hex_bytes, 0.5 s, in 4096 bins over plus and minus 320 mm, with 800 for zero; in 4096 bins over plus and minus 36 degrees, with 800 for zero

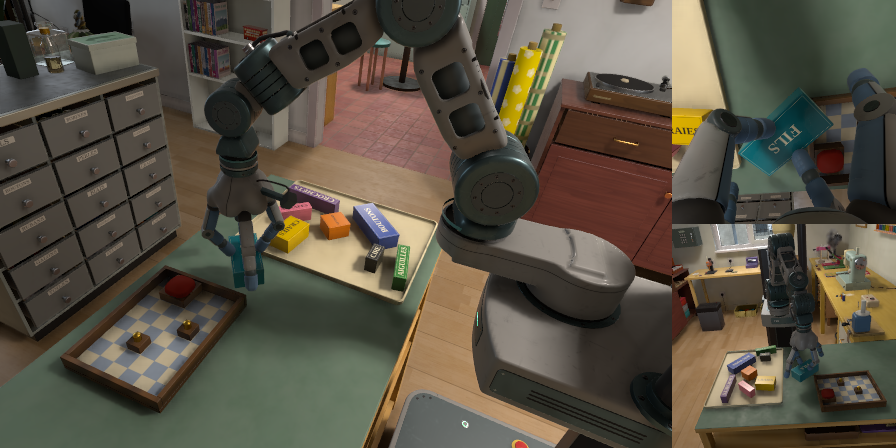R -126 495 605, 1 100 0, -96 1 -27, 34, tips 0 -26 156, 98 0 155, 0 27 156, -98 0 155. Base. Camera 605, 5 58 81, 100 -8 0

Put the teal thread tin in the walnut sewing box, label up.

8DFB1280C7FE803D59E19800800800800800800800800800800800800800800800
